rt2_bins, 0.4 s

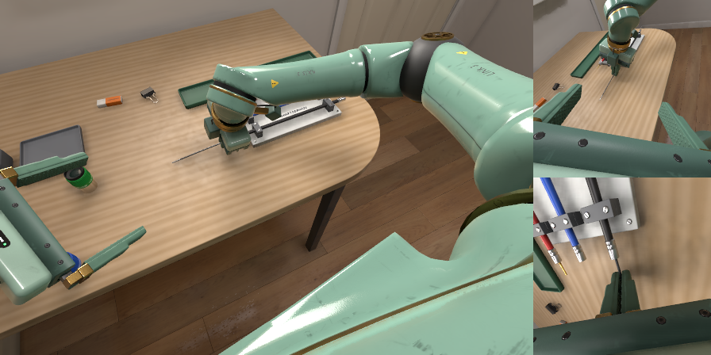R 547 -176 826, 38 3 -92, -92 12 -38, 2. L 399 47 997, 38 -80 -46, -88 -17 -43, 110. Camera 150 -38 1301, 46 -29 -84, -54 -84 0

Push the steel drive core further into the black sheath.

0 127 119 129 128 128 128 255 128 128 128 128 128 128 0
